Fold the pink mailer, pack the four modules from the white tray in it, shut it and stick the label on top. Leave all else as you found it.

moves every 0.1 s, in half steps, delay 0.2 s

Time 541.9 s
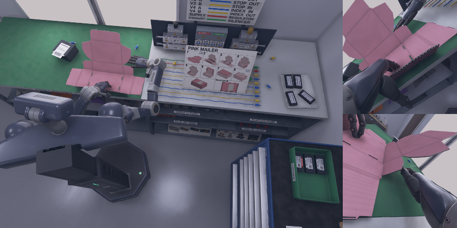C567 R439827477470594515417467544030t557604575i527644597m504653602r482645598l460621588e463802388 L388817423500600501482501402096t515512623i521394624m504392625r487393622l472396602e337816357

R534498495 Lm500514504
Rt496502500
Rt501500500l500499500
hold
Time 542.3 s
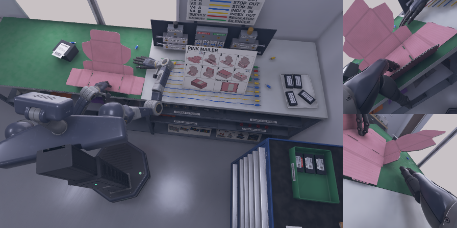C567 R450827476471594515416467544029t554604575i527644597m504653602r482645598l460621588e468799388 L388817423500600501482501402096t515512623i521394624m504392625r487393622l472396602e337816357

R498498488 Lm500515503
R491496462498500498500t502499500l499504495
R487496438t501500500 Lm500516503
R485496430500500498500
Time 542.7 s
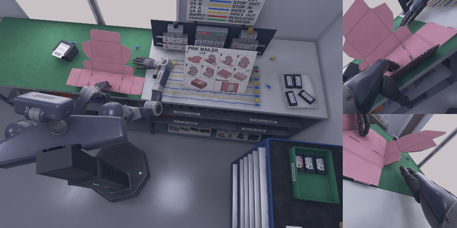C567 R450827474471595515416468544030t555604575i527644597m504653602r482645598l461618591e468799387 L388817423500600501481501402096t515512623i521394624m504392625r487393622l472396602e337816357

R481496434500500498500t499500500
R473494445t498501500 Lm501516503
R467494453t496501500
R467492453t495502500i501500499 Lm501517503
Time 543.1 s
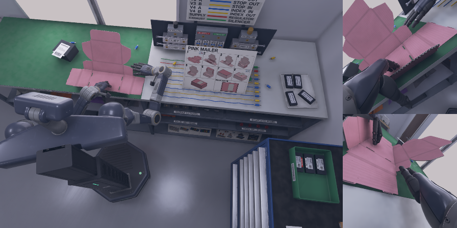C567 R446826460473595515416469544030t557603574i526643597m504653602r482645598l460620588e465808376 L388817423500600501481501402096t515512623i521394624m504392625r487393622l472396602e337816357

R467492453t499500500e483522466
R465492455t502499500
R461492461t503499500i503500500
R453492471i503501499 Lm500517504
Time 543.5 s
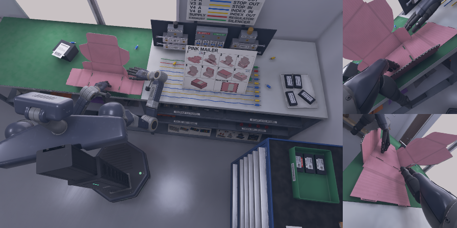C567 R439824450473595515416469545028t553605575i525643597m504653602r482645598l460621588e460813368 L388817423500600501482501402096t515512623i521394624m504393625r487393622l472396602e337816357

R448496483i503501499
R444498491i501501500
R442500499i499500500m502501499 Lm500518503
R442502505
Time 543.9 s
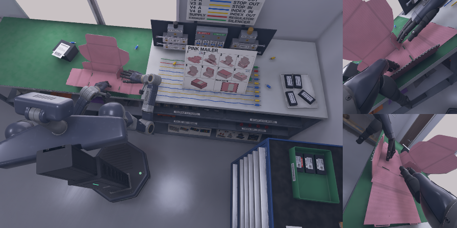C567 R429823445472595514416469545029t556604575i528643596m503653603r482645598l460621588e454817363 L388817423500600501482501402096t515512623i521394624m504392625r487393622l472396602e338816358

R448506513m501501499 Lm500519503
R456508525r500501499
R467508531m500499500
R482504518r500501498 Lm500519503
